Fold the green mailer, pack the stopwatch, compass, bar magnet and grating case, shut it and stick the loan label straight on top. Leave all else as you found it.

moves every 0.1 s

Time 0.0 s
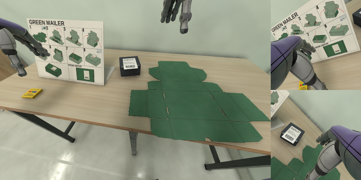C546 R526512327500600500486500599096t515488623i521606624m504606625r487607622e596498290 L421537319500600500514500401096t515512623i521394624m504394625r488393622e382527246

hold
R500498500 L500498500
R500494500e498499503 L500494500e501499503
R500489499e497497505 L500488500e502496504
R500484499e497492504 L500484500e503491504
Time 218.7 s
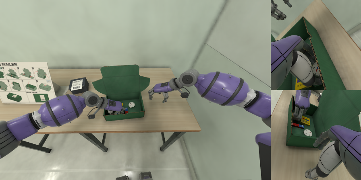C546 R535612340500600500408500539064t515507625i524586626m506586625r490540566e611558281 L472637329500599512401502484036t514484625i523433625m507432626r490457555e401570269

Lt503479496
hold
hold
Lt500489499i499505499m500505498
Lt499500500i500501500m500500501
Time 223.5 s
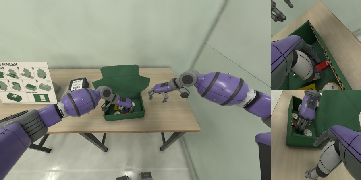C546 R535612340500600500408500539064t515507625i524586626m506586625r490540566e611558281 L486638333500600500401500487016t515469625i524437625m506437625r490460566e414572280

Lt500501500i500504500m500504500
Li500505500m501500500
Lt500495499i500501500m500501500
Lt501487497i499502499m500503498r500500498
Lt502482495i499504498m500506498r500500497
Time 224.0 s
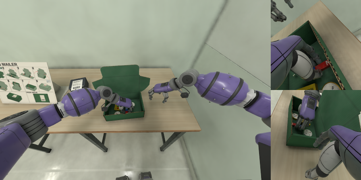C546 R535612340500600500408500539064t515507625i524586626m506586625r490540566e611558281 L486638333500600500401500487013t515467625i524440626m506439625r490460566e414572280

Li499506498m500506497
Li499508497m499508497r500500497
Lr500500497
L500501500t501486495
Li499507498m500507497r500500497
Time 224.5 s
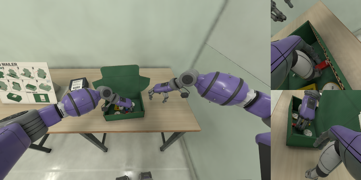C546 R535612340500600500408500539064t515507625i524586626m506586625r490540566e611558281 L486638333500600500401500487011t515466624i524440625m506439625r490460561e414572280

hold
hold
Lr500499498
L499500502
L498500504
L497500505r500499499
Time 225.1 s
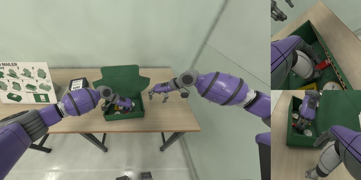C546 R535612340500600500408500539064t515507625i524586626m506586625r490540566e611558281 L486638334500600500401500487011t515466624i524440625m506439625r490459557e414572280

L497500505
hold
Lr500499499
hold
hold
L500500501t501493498i499504499m500504499
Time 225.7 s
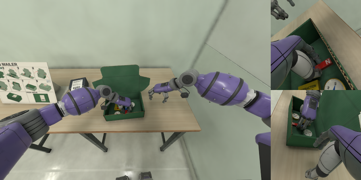C546 R535612340500600500408500539064t515507625i524586626m506586625r490540566e611558281 L485638335500600500401500487011t515466624i524440625m506439625r490457556e414572280

Lt500499500i500500501m500501500r500501501
Lt500501500i500499500m500499500
L500500500t500501500i500498500m500498500
Lt500502499i500498499m500498499
Lt500502500i500497500m500497500
Lt500507500i500494500m500494500r500501503
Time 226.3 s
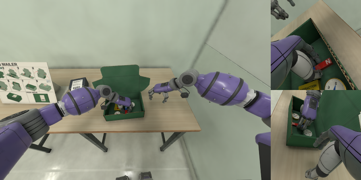C546 R535612340500600500408500539064t515507625i524586626m506586625r490540566e611558281 L485638335500600500401500487017t515469624i524437625m507437625r490458557e414572280

Lt500506500m500495500r500501505
Lr500502506
Lr500501506
hold
hold
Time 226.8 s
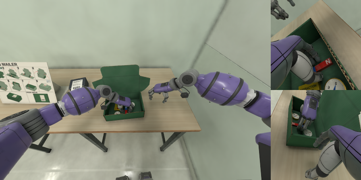C546 R535612340500600500408500539064t515507625i524586626m506586625r490540566e611558281 L485638335500600500401500487028t515475624i524432626m507432625r490460565e414572280

L500499500r500500501
hold
L499492500
L499481500
L495471499
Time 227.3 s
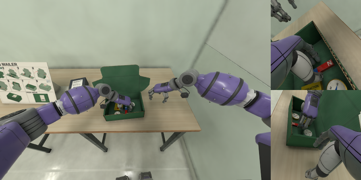C546 R535612340500600500408500539064t515507625i524586626m506586625r490540566e611558281 L485633335500600500401500487028t515475624i524432626m507432625r490460566e413570281

L488465498
L483463498
L479462497499499500500e480479495
L474468496499496500500e477480490
L469476495500492500500
